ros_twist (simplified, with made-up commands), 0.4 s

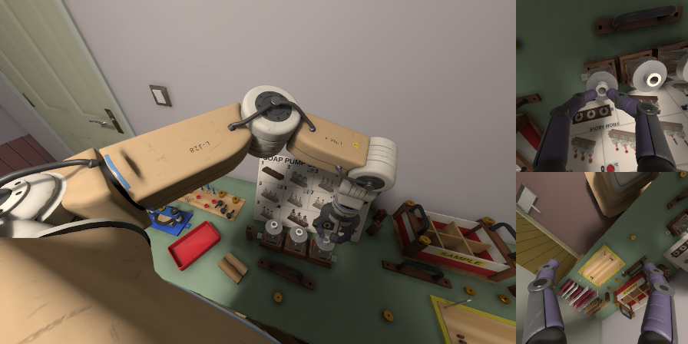R 282 -316 355, 0 0 -100, 50 87 0, 126, tips 0 -74 146, 0 74 147. L 422 37 125, 0 0 -100, -16 99 0, 14, tips 0 15 146, 0 -15 147. Base. Head 38 42. Camera 90 49 622, 59 45 -67, 61 -79 0

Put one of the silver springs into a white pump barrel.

right_twist: {linear: {x: 0.000, y: 0.000, z: 0.000}, angular: {x: 0.00, y: 0.00, z: 0.00}}
right_gripper: {position: 0.126}
right_thumb: {thumb_x: 0.000, thumb_y: 0.000, thumb_z: 0.000}
right_index: {index_x: 0.000, index_y: 0.000, index_z: 0.000}
left_twist: {linear: {x: -0.005, y: 0.018, z: 0.046}, angular: {x: 0.00, y: 0.00, z: 0.00}}
left_gripper: {position: 0.018}
left_thumb: {thumb_x: 0.000, thumb_y: 0.005, thumb_z: 0.000}
left_index: {index_x: 0.000, index_y: -0.003, index_z: 0.000}
cmd_vel: {linear: {x: 0.000, y: 0.000}, angular: {z: 0.000}}
head: {pan: 0.00, tilt: 0.00}
